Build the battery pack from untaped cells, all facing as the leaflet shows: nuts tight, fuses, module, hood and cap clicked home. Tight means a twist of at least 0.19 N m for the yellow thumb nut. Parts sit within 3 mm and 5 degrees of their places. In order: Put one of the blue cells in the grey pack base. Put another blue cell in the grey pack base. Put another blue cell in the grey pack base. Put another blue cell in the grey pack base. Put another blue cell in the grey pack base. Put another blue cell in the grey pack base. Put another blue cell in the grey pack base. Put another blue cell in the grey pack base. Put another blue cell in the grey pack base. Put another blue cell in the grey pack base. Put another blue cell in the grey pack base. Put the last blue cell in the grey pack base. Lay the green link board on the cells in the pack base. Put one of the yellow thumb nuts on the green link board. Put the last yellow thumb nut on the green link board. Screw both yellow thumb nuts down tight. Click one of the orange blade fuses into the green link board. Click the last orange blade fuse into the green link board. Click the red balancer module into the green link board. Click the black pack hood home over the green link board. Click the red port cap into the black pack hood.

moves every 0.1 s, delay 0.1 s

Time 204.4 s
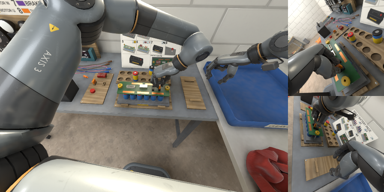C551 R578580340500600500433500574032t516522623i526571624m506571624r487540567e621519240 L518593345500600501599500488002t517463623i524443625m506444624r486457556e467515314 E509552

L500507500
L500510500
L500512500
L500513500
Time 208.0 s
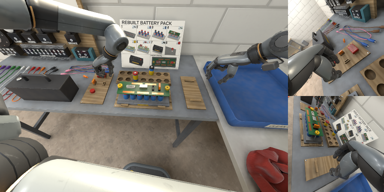C551 R578580340500600500433500574032t516522623i526571624m506571624r487541567e621519239 L442596366500600500599500489022t516473623i525434625m506434625r487460567e412512304 E509552

L455515514e478516494
L457515513
L467516509
L480516505
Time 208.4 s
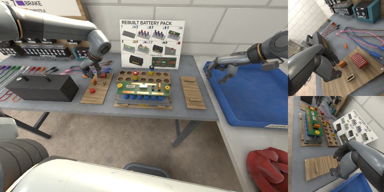C551 R578580340500600500433500574032t516522623i526571624m506571624r487541567e621519239 L424602372500600500599500489022t516473623i525434625m506434625r487460567e405517302 E509552

L491511502
hold
hold
hold
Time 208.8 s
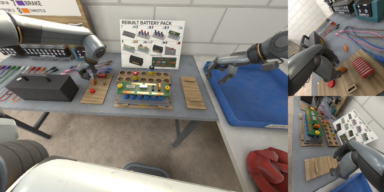C551 R578581340500600500433500574032t516522623i526571624m506571624r487541567e621519240 L419607373500600500599500489022t516473623i525434625m506434625r487460567e404519302 E509552

hold
L501506500
L501512500
L500513500
L500511499
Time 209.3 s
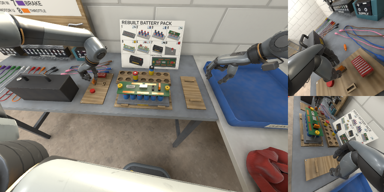C551 R578581340500600500433500574032t516522623i526571624m506571624r487541567e621519239 L419610373500600500599500489022t516473623i525434625m506434625r487460567e404520303 E509552

L500507499
hold
L500500500
hold
Lt500498500i500504500m500503500
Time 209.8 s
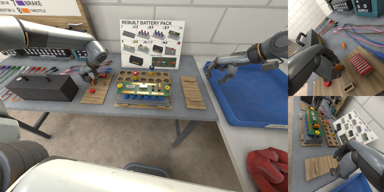C551 R578580340500600500433500574032t516522623i526571624m506571624r487541567e621519240 L419613373500600500599500489022t516473623i525434625m506434625r487460567e405521304 E509552

Lt500496500i499506500m500505500
Li499506500m500505500
Lt500496501i499506500m500506500
Lt500496501i499506500m500506500
